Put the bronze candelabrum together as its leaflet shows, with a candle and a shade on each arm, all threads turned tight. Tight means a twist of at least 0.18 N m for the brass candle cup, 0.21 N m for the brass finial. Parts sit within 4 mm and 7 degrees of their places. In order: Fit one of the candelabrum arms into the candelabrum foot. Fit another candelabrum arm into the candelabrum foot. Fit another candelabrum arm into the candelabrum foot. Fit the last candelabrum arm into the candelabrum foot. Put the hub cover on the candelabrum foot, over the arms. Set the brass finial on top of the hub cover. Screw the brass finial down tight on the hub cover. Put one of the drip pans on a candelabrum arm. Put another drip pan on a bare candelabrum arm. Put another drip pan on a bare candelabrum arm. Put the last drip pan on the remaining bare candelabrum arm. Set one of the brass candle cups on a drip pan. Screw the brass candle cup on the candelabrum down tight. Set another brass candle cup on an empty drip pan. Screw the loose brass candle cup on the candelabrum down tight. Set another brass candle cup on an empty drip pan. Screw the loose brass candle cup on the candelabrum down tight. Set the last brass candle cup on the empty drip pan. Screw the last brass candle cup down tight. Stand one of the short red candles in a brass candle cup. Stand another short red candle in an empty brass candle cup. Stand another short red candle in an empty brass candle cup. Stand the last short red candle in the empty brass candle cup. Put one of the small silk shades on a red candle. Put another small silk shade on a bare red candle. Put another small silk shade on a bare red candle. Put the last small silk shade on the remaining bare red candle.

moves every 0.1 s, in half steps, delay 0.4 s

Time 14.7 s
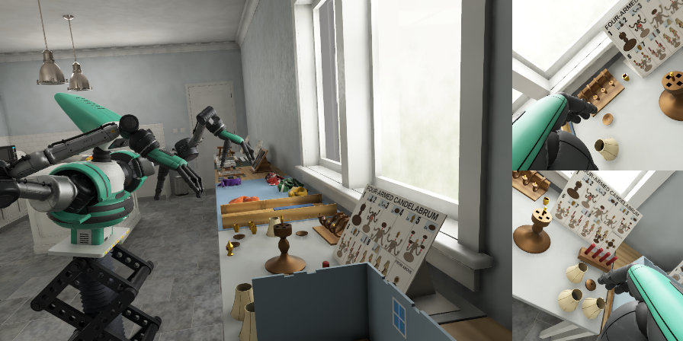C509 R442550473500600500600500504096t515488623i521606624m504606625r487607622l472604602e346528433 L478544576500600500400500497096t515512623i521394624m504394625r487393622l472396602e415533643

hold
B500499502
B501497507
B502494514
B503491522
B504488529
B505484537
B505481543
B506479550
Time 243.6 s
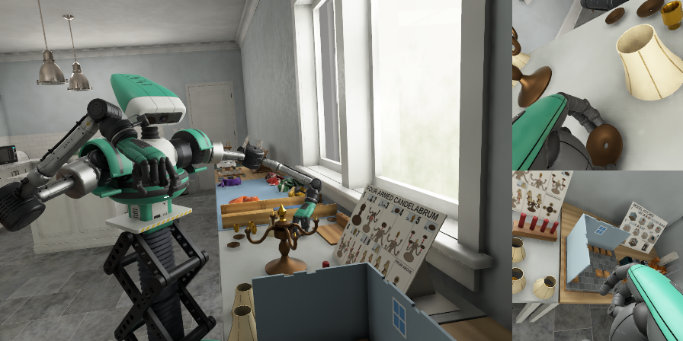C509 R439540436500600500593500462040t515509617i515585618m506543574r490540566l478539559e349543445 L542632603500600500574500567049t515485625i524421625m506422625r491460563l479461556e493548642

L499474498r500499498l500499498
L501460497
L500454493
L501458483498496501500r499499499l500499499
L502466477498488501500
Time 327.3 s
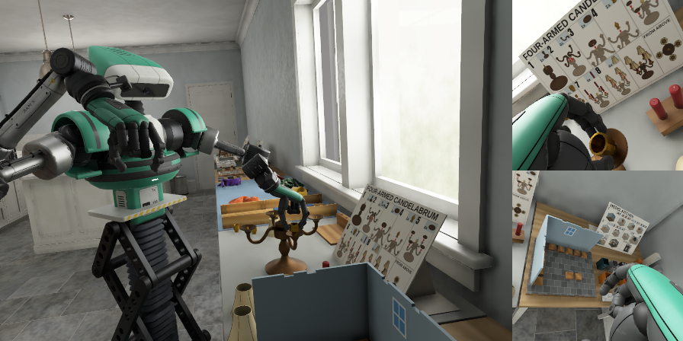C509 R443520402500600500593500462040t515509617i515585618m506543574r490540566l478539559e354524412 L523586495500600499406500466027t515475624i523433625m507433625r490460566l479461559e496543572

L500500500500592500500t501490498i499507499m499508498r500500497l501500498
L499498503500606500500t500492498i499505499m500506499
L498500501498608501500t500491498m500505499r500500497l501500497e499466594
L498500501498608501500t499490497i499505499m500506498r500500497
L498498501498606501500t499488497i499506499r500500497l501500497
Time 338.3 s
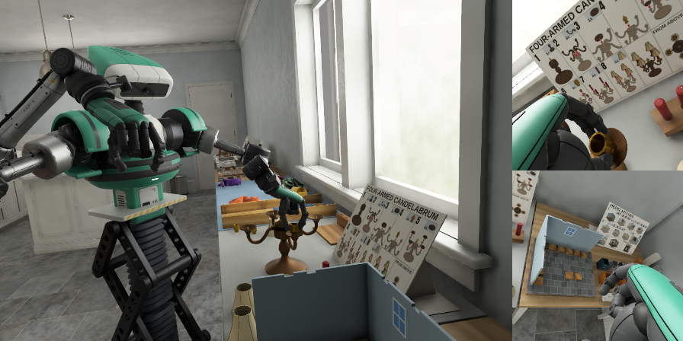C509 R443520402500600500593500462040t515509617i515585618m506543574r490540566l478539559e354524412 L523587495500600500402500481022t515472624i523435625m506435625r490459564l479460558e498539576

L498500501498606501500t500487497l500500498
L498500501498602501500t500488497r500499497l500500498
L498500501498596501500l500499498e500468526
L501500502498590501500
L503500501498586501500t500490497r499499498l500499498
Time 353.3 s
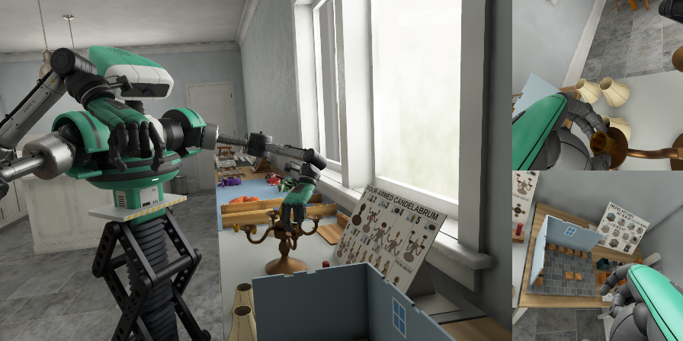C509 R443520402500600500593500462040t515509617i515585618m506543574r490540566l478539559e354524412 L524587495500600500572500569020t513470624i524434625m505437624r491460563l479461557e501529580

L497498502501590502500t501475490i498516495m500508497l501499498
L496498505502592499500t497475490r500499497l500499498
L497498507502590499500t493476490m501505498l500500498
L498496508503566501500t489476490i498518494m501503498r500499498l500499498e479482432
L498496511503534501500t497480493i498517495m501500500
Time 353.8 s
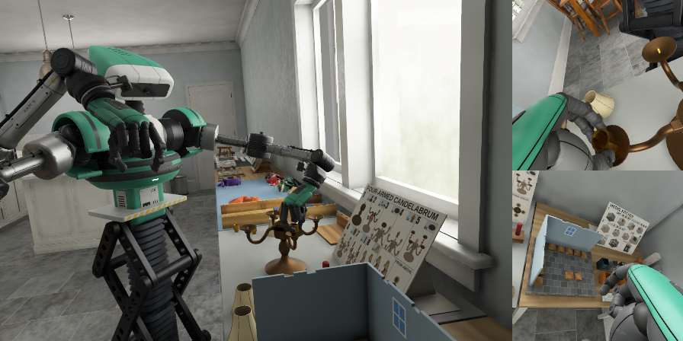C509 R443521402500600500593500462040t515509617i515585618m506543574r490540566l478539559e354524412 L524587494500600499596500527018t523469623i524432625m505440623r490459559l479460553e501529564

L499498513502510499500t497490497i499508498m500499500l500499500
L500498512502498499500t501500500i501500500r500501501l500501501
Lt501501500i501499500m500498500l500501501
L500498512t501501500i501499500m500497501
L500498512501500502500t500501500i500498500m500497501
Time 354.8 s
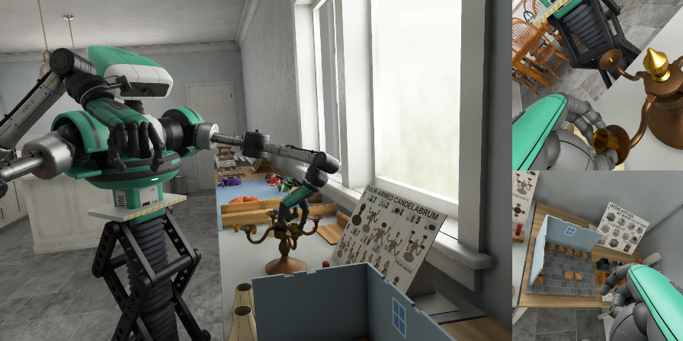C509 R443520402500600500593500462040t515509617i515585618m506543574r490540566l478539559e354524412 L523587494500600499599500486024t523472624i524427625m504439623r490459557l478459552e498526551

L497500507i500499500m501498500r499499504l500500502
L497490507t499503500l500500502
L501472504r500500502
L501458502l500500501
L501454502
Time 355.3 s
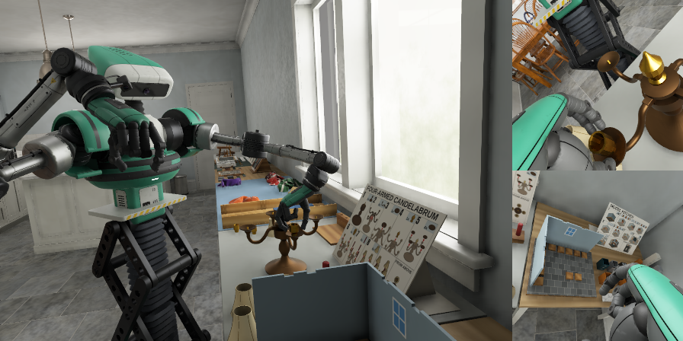C509 R443520402500600500593500462040t515509617i515585618m506543574r490540566l478539559e354524412 L523587496500600500599500485041t516481624i524425625m506424625r490459564l479460558e498526552

L507460510
L513470520500498500500
L516484525500486500500
L516494525500472500500
L520500530500462500500e511498550
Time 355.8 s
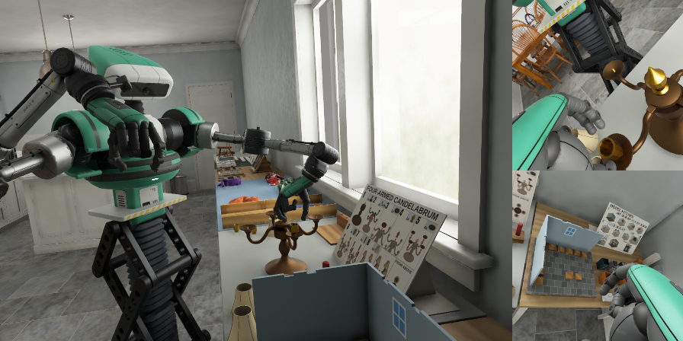C509 R443520402500600500593500462040t515509617i515585618m506543574r490540566l478539559e354524412 L524578497500600500599500485042t515482624i524425625m507424625r490459565l478461559e500523555

L528502539500460500500
L534502547500460500500
L532504548500462500500
L532504548500460500500
L534502547500460500500
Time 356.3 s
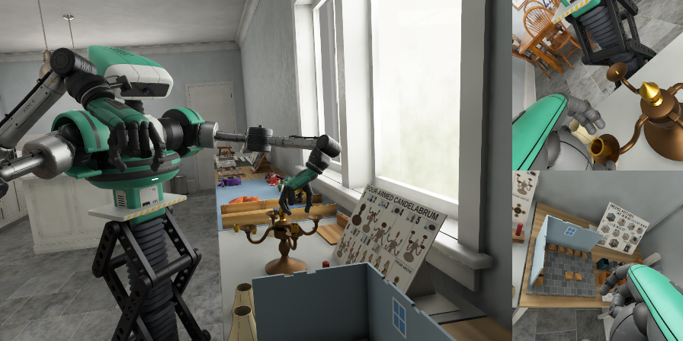C509 R443520402500600500593500462040t515509617i515585618m506543574r490540566l478539559e354524412 L529576504500600500600500510042t515482624i524425625m507424625r490459565l478461559e502522566

L534504547500462500500
L534502547500462500500
L532502548500460500500
L532504548500460500500e495496551
L534504547500462500500e491492549
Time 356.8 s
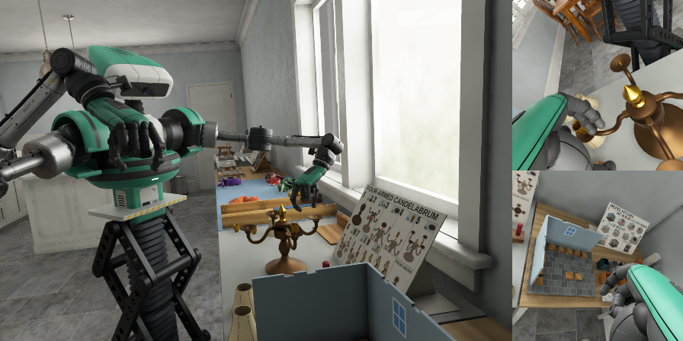C509 R443520402500600500593500462040t515509617i515585618m506543574r490540566l478539559e354524412 L538577517500600500590500543042t515482624i524425625m507424625r490459565l478461559e502524581

L534502547500462500500
L534502547500460500500
L532504548499460498500
L532504548499462498500
L532502548500462500500
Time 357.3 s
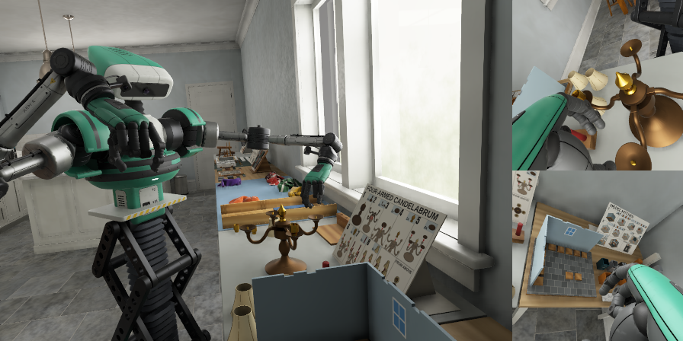C509 R443520402500600500593500462040t515509617i515585618m506543574r490540566l478539559e354524412 L546578529500600500569500572042t515482624i524425625m507424625r490459565l478461559e500523593

L534502547500460500500
L534504547500460500500
L534504547500462500500
L534502547500462500500
L529502543500462500500
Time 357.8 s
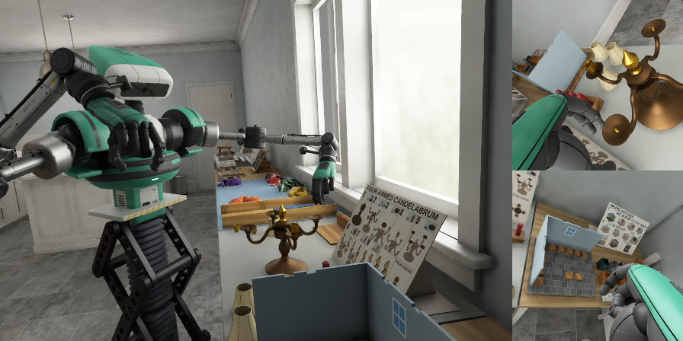C509 R443520402500600500593500462040t515509617i515585618m506543574r490540566l478539559e354524412 L555579542500600500540500592042t515482624i524425625m507424625r490459565l478461559e497523604

L524502537499460498500
L519504528501460497500
L516504525502462499500
L515506523500462500500e486486526
L517508522500460500500
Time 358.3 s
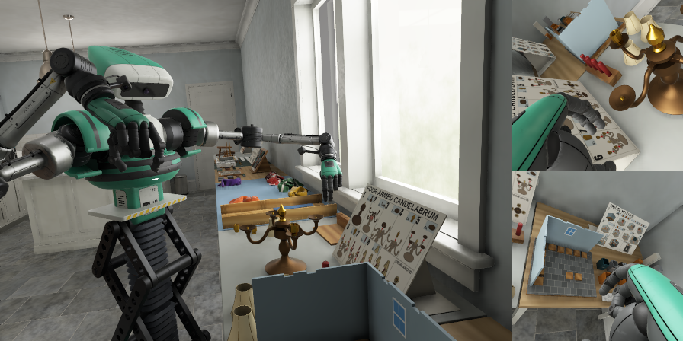C509 R443520402500600500593500462040t515509617i515585618m506543574r490540566l478539559e354524412 L562580553500600500505500600042t515482624i524425625m507424625r490459565l478461559e493522612

L521516529500460500500
L523526535500462500500
L524540537499462498500
L520550530499462498500
L513560520500462500500
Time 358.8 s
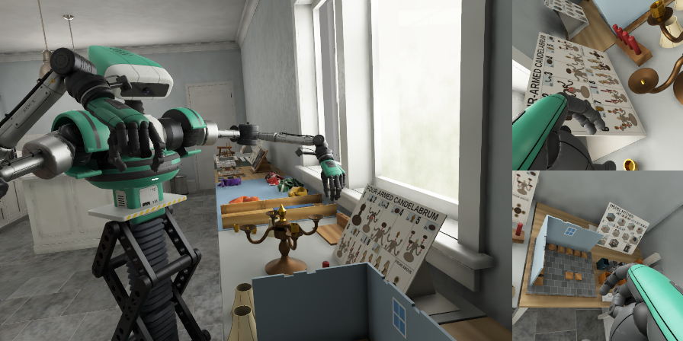C509 R443520402500600500593500462040t515509617i515585618m506543574r490540566l478539559e354524412 L567582560500600500470500595042t515482624i524425625m507424625r490459565l478461559e489520619

L507564510502462499500
L501564502502462499500
L498558501500462500500
L497550499500462500500
L500542500499462498500
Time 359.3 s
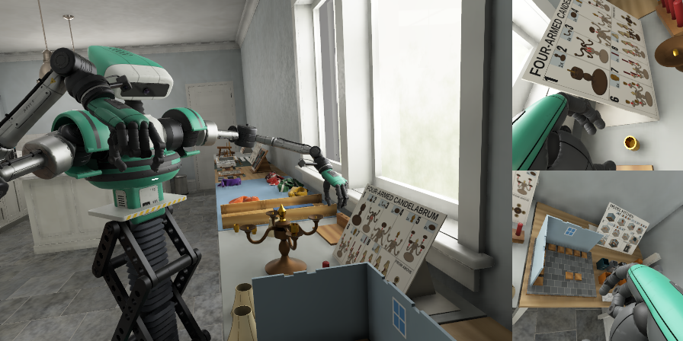C509 R443520402500600500593500462040t515509617i515585618m506543574r490540566l478539559e354524412 L572596566500600500439500579042t515482624i524425625m507424625r490459565l478461559e487522621

L501540497499470498500
L500542500500484500500
L500540500
L499534503
L500522500
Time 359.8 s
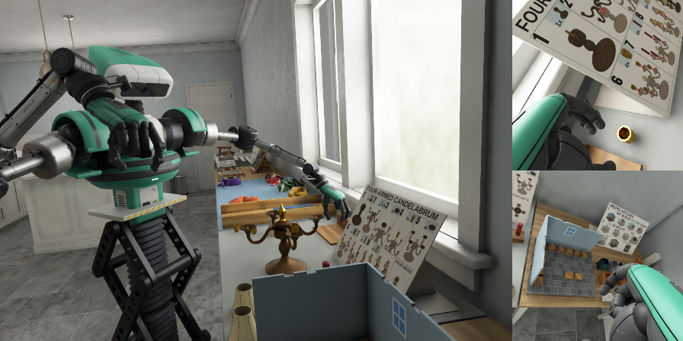C509 R443520402500600500593500462040t515509617i515585618m506543574r490540566l478539559e354524412 L572609566500600500417500556042t515482624i524425625m507424625r490459565l478461559e487524620

hold
hold
hold
L507504488
L513510477e515506476
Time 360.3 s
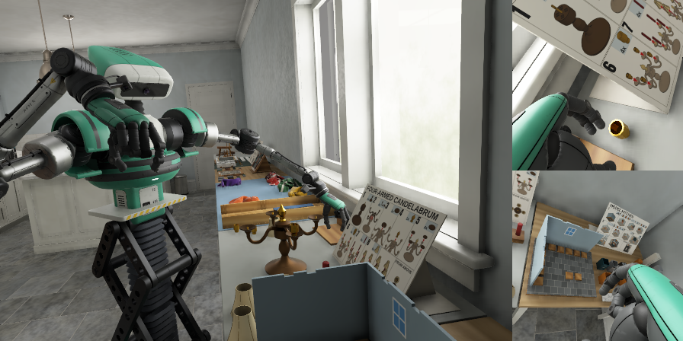C509 R443520402500600500593500462040t515509617i515585618m506543574r490540566l478539559e354524412 L572616566500600500416500554042t515482624i524425625m507424625r490459565l478461559e488527617

L518514469
L521514470
L515512476
L509506485
L503502493
hold
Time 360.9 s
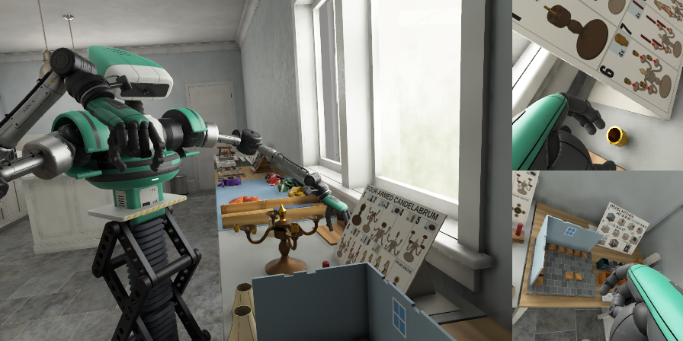C509 R443520402500600500593500462040t515509617i515585618m506543574r490540566l478539559e354524412 L574618562500600500416500554042t515482624i524425625m507424625r490459565l478461559e491529612

hold
hold
L500514500
L500528500
L499534498
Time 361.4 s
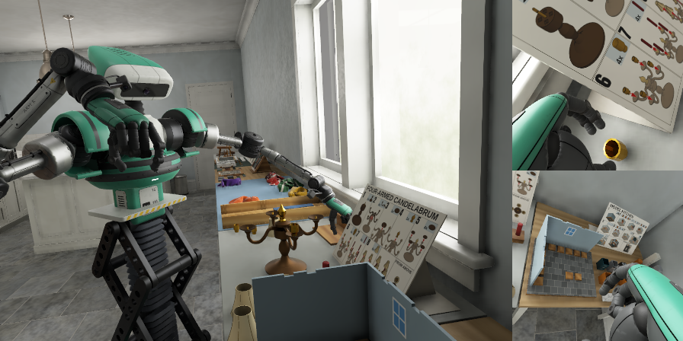C509 R443520402500600500593500462040t515509617i515585618m506543574r490540566l478539559e354524412 L576620559500600500416500554042t515482624i524425625m507424625r490459565l478461559e492531609

L498530501502498499500
L500524500
L499518503
L500510500
hold
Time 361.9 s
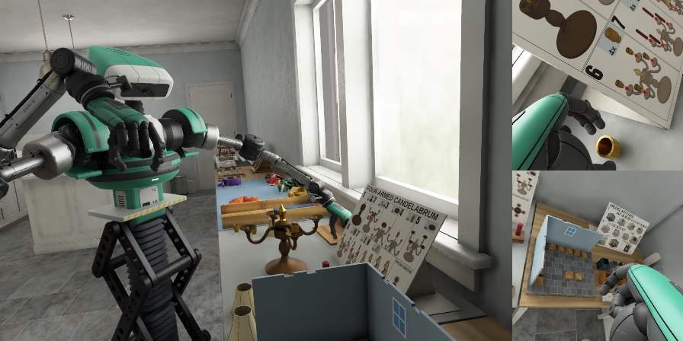C509 R443520402500600500593500462040t515509617i515585618m506543574r490540566l478539559e354524412 L576626559500600500416500554042t515482624i524425625m507424625r490459565l478461559e493534606

L500500500
Lt500497500i500503500m500503500
Lt500491500i500509500m500508500
Lt500495500i500506500m500506500
Lt500494499m500502499
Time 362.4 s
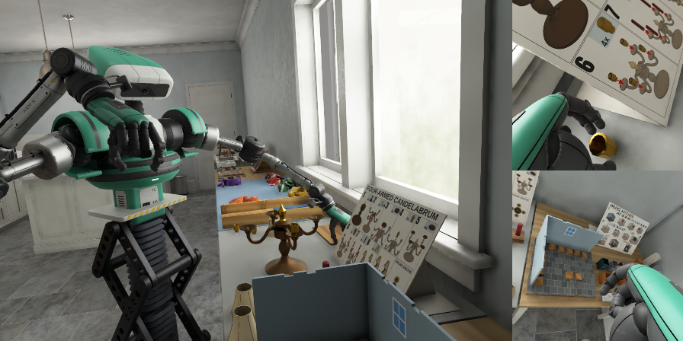C509 R443520402500600500593500462040t515509617i515585618m506543574r490540566l478539559e354524412 L576628559500600500416500554042t515482624i524425625m507424625r490459565l478461559e493535605

Lt499499500i500502500m500502500
Lt499497500i500505500m500504500
Lt500497500
Lt500499500i500501500m499500500
Lt501492498i499503499m500501499r500500499l501500499
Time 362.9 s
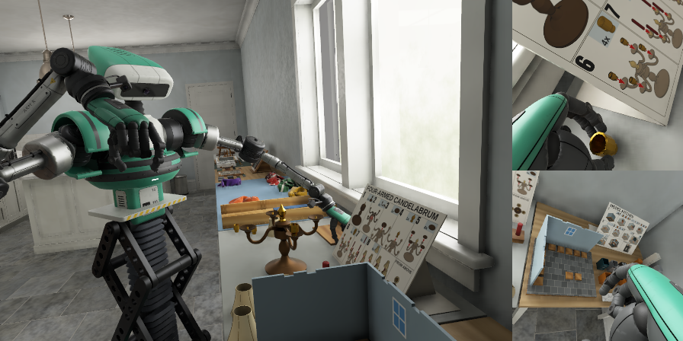C509 R443520402500600500593500462040t515509617i515585618m506543574r490540566l478539559e354524412 L576628559500600500416500554028t515474624i524432625m507431625r490459565l478461559e493535605

Lt502486496i499506498m500505498r500500497l501500497
Lt502484495i499509497m500506498
Lt502484496i499510497m499507498r500500497l501500497
Lt501485496r500500497
Li498510497l500500498
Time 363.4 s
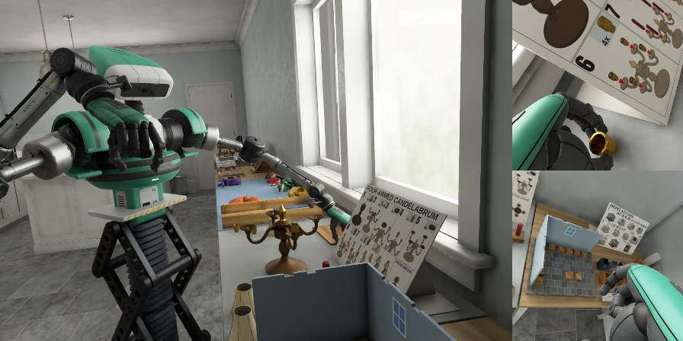C509 R443520402500600500593500462040t515509617i515585618m506543574r490540566l478539559e354524412 L576628559500600500416500554023t515472624i524434626m506434624r490459564l479461558e493535605

Lm500506498r500500497l500500498
L500496500
L499484503t501486496m500505498r500499497l500499498
L497472507
L490466514
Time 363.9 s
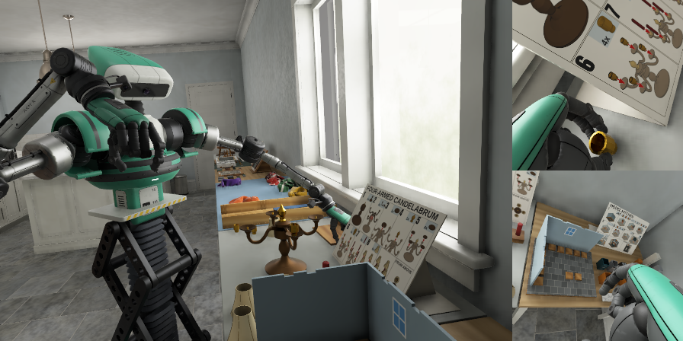C509 R443520402500600500593500462040t515509617i515585618m506543574r490540566l478539559e354524412 L576628559500600500416500554021t515471624i524434625m506435624r490460560l479460554e493535605

L484466523r500499499l500499499
L481468529
L483470528
L489466517r499499499
L496456505
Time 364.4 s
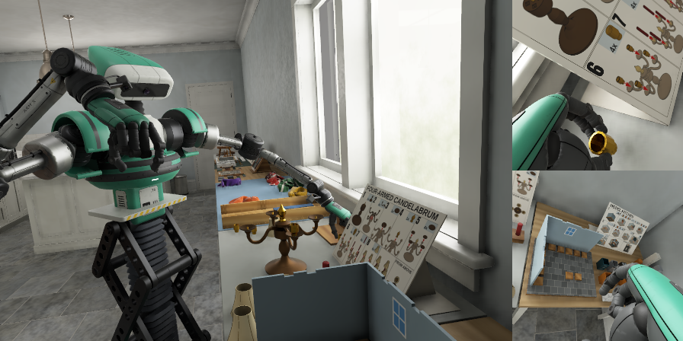C509 R443520402500600500593500462040t515509617i515585618m506543574r490540566l478539559e354524412 L574622562500600501416500554021t515471624i524434625m506435624r490458557l478459552e491531611

L499436498
L498418497
L495404492499502498500
L485400484
L471404467
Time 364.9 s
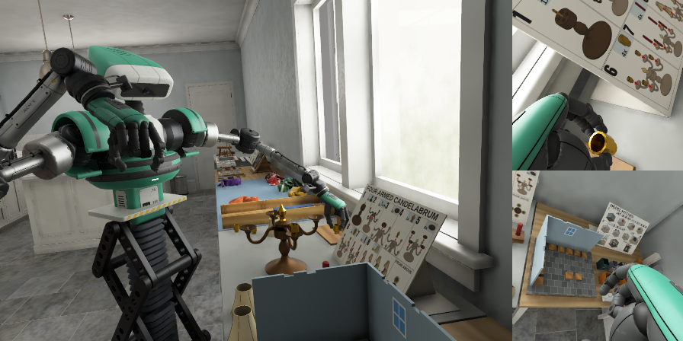C509 R443520402500600500593500462040t515509617i515585618m506543574r490540566l478539559e354524412 L572611565500600501416500554021t515471624i524434625m506435624r489457556l478459551e488525619

L461416451498500501500
L451432436
L443446427500500500500
L438454424499500498500
L439458425e509490492
